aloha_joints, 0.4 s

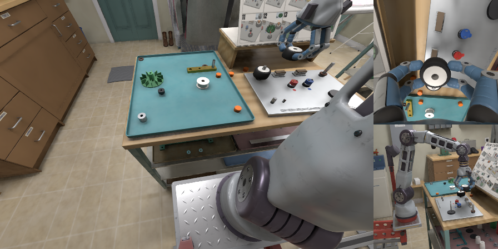R joints 34 10 101 1 69 139, 713 -261 100, 0 1 -100, -99 -12 0, 43, tips 19 -30 135, 18 29 131, -18 28 130, -18 -29 131. Torso joints 156. Base. Camera 318 179 317, 57 -9 -81, -16 -99 0
[0.586, 0.168, 1.766, 0.009, 1.212, 2.430, 0.34, 0.019, -0.030, 0.135, 0.018, 0.029, 0.131, -0.018, 0.028, 0.130, -0.018, -0.029, 0.131, 0.156, 0.000, 0.000, 0.000]

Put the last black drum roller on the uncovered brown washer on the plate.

[0.759, 0.293, 1.603, -0.001, 1.246, 2.387, 0.22, 0.019, -0.017, 0.130, 0.018, 0.009, 0.122, -0.018, 0.010, 0.122, -0.018, -0.009, 0.122, 0.156, 0.000, 0.000, 0.000]
